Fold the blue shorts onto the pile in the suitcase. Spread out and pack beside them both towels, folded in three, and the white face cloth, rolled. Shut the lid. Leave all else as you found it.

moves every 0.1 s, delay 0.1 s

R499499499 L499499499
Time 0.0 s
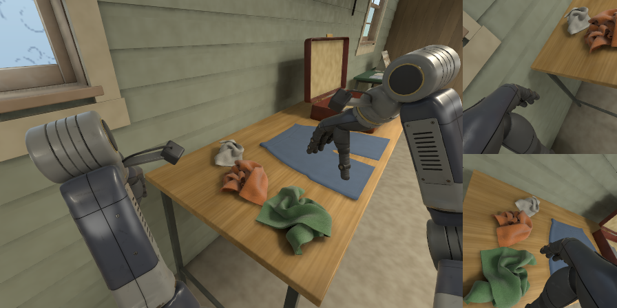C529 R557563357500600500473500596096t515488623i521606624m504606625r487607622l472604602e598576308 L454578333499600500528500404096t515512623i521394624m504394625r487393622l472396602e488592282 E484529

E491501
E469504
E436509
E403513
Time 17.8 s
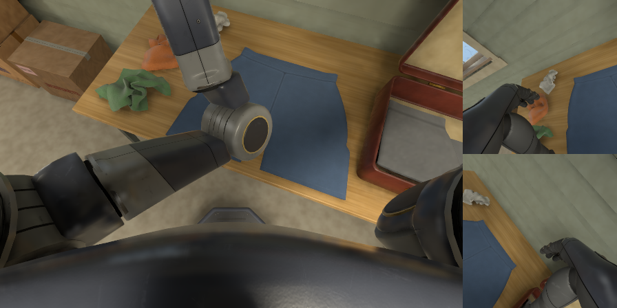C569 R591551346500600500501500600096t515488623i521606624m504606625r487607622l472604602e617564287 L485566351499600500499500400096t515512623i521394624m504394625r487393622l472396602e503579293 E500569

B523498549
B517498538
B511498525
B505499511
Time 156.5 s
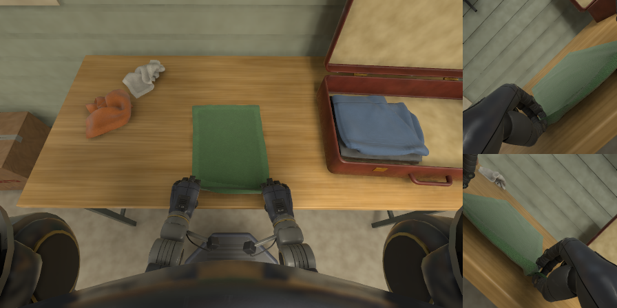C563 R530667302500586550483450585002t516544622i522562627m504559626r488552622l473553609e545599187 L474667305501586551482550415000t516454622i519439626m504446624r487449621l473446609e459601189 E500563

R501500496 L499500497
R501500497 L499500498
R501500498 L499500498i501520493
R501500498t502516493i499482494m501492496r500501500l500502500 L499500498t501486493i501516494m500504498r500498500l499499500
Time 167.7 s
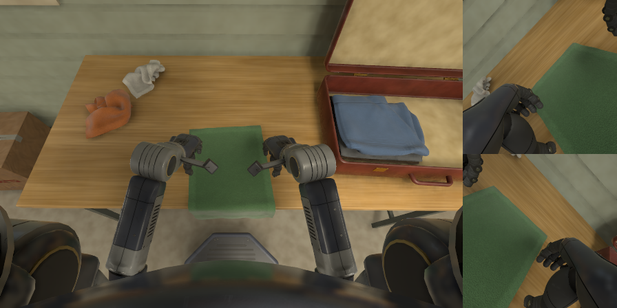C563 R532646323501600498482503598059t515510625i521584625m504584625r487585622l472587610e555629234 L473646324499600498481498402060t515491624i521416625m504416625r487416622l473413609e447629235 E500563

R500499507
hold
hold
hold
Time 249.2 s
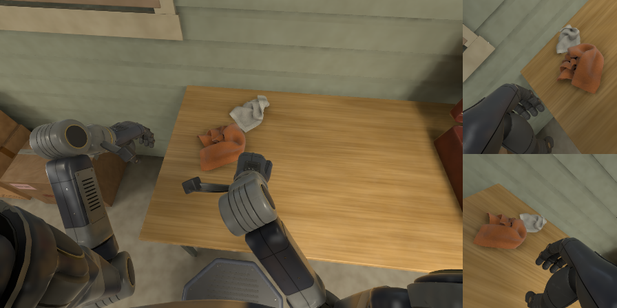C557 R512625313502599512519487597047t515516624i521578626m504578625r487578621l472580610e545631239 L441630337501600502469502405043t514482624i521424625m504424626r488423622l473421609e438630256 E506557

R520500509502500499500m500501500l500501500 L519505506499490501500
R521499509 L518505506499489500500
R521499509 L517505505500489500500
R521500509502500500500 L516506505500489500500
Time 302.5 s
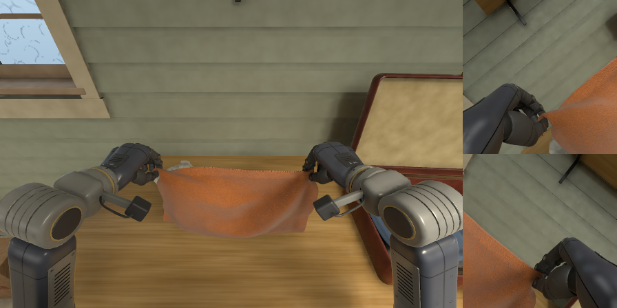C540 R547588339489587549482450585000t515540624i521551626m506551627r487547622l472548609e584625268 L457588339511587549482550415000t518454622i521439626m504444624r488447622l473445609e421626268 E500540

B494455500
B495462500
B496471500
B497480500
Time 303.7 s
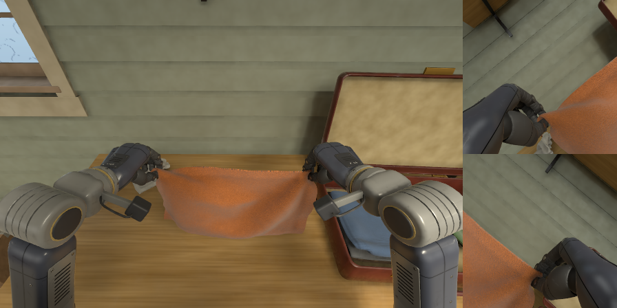C540 R547588339489587549482450585000t515540624i521551626m506551627r487547622l472548609e584625268 L457588339511587549482550415000t518454622i521439626m504444624r488447622l473445609e421626268 E500540

hold
hold
hold
hold
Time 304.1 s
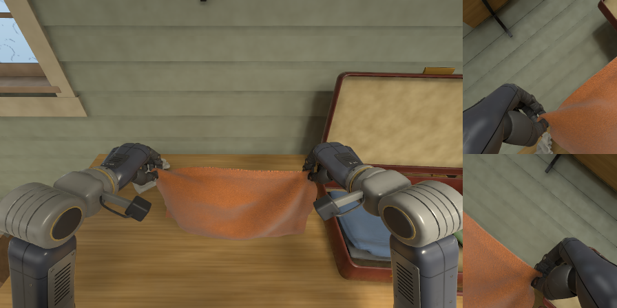C540 R547588339489587549482450585000t515540624i521550626m506551627r487547622l472548609e584625268 L457588339511587549482550415000t518454622i521439626m504444624r488447622l473445609e421626268 E500540

hold
hold
hold
E500505
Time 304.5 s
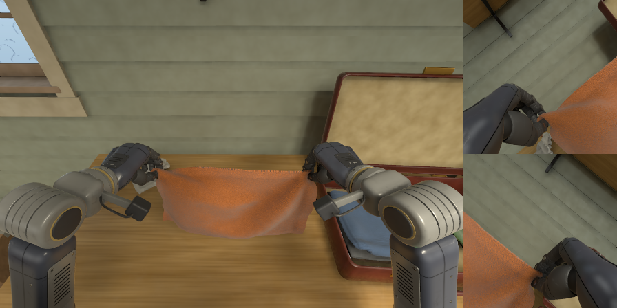C540 R547588339489587549482450585000t515540624i521551626m506551627r487547622l472548609e584625268 L457588339511587549482550415000t518454622i521439626m504444624r488447622l473445609e421626268 E500540

E500526
E500553
E500573
E500572
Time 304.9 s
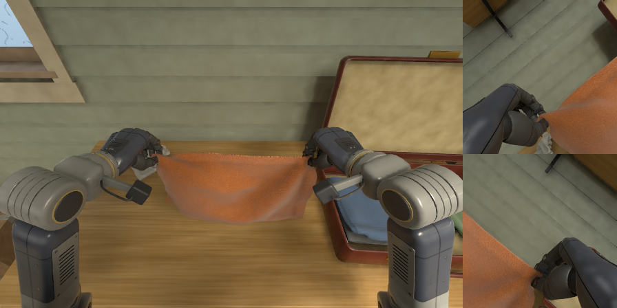C545 R547586340489587549482450585000t515540624i521551626m506551627r487547622l472548609e584623269 L457587340511587549482550415000t518454622i521439626m504444624r488447622l473445609e421625269 E500545

E500549
hold
hold
hold
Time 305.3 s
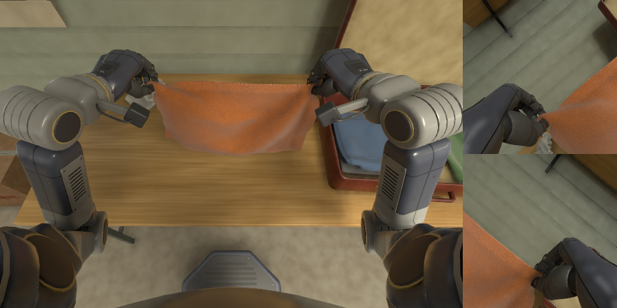C559 R547581343489587549482450585000t515540624i521551626m506551627r487547622l472548609e584619272 L458582344511587549481550415000t518454622i521439626m504444624r488447622l473445609e421620273 E500560

hold
hold
hold
hold
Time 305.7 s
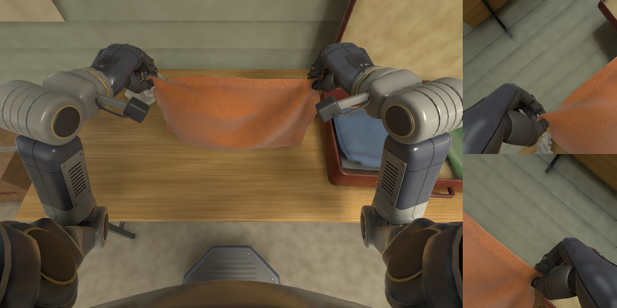C560 R547581343489587549482450585000t515540624i521551626m506551627r487547622l472548609e584619272 L458582344511587549481550415000t518454622i521439626m504444624r488447622l473445609e421620273 E500560

hold
Le506502501
Le512504502
Le513504503
Re495502501
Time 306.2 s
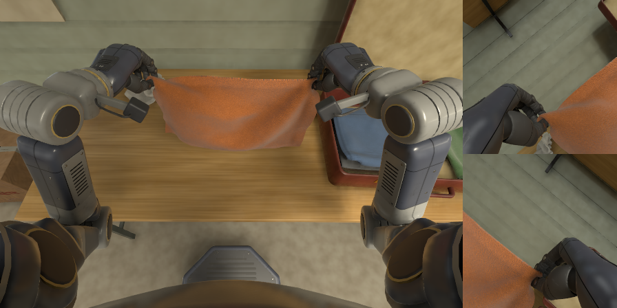C560 R547581343489587549482450585000t515540624i521551626m506551627r487547622l472548609e584619272 L458582344511587549481550415000t518454622i521439626m504444624r488447622l473445609e425621274 E500560

Re486505503
Re481506504
Re481506503
R500500500e482505503 L500499500
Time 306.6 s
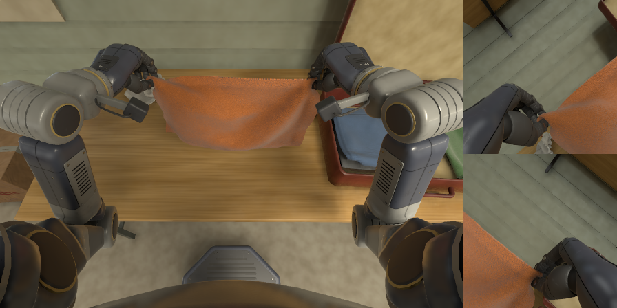C560 R547581343489587549482450585000t515540624i521550626m506551627r487547622l472548609e579620273 L458582344511587549481550415000t518454622i521439626m504444624r488447622l473445609e426621274 E500560

R501500507e489502505 L501499507e506500505
R502500515 L501499515e507499508
R503500521 L501500521e502497509
R502501523500501500500 L501501523500499500500e499496509
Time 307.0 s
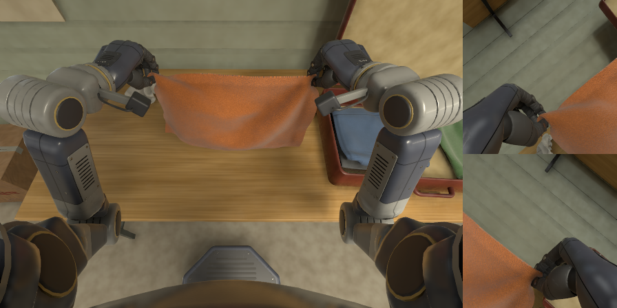C560 R547581347489587549482450585000t515540624i521550626m506551627r487547622l472548609e575621276 L458582347511587549481550415000t518454622i521439626m504444624r488447622l473445609e427621276 E500560

R502501523 L501501523
R502501524 L500501523
R502501524 L500501524501499500500
R502502525501501500500 L501501525
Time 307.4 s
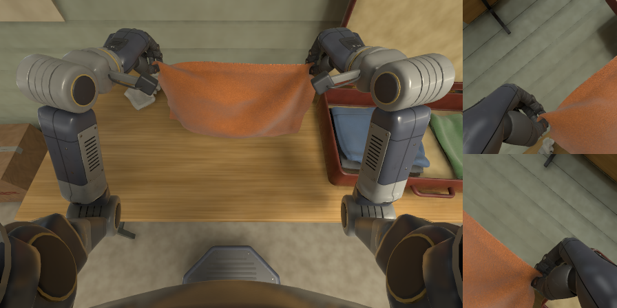C560 R548582358490587548483451585000t515540624i521550626m506551627r487547622l472548609e576619279 L458583358511587548482549415000t518454622i521439626m504444624r488447622l473445609e427619280 E500560

R503504526 L502503526
R503504526 L501504526
R502504525 L500504525500499500500
R502505524501501500500 L500504525
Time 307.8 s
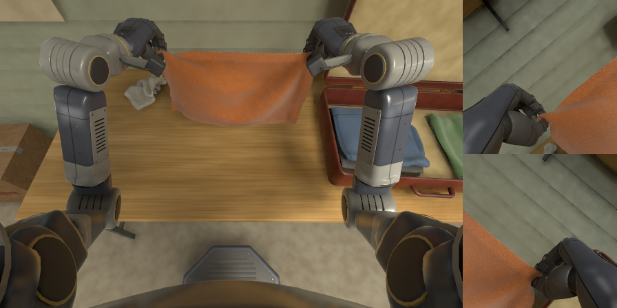C560 R550584370490587549483450585000t515540624i521550626m506551627r487547622l472548609e576617283 L459584370510587549482550415000t518454622i521439626m504444624r488447622l473445609e427617284 E500560

R502506524 L500506524501499500500
R502507524 L501506523501499500500
R502507522500501500500 L501507522
R501508521 L500507522501499500500
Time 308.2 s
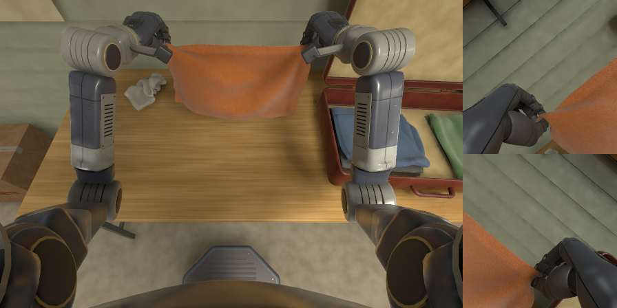C560 R550587381491587549484450585000t515540624i521550626m506551627r487547622l472548609e576615286 L459587381510587549483550415000t518454622i521439626m504444624r488447622l473445609e428614288 E500560

R501509520 L500508520501499500500
R501509518501501500500 L500509518
R500511516 L500511516500499500500
R500513515 L500512515e499497503
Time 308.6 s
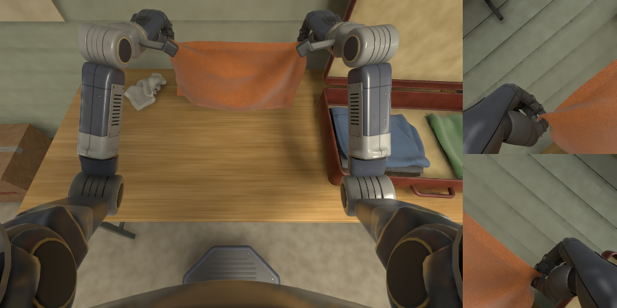C560 R551591390491587549485450585000t515540624i521550626m506551627r487547622l472548609e575613288 L459591391509587549484550415000t518454622i521439626m504444624r488447622l473445609e429613290 E500560

R500515514 L500515514
R500517512 L499517512
R500519506 L500519506
R500519498 L500518498
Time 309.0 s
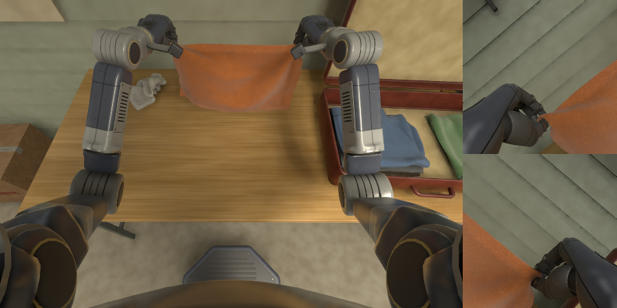C560 R551598397492587549485450585000t515540624i521550626m506551627r487547622l472548609e574613289 L459598397509587549484549414000t518454622i521439626m504444624r488447622l473445609e429612291 E500560

R500518486 L500519487
R500518477 L500518477
R500518473 L500518473
R500518473 L500519473
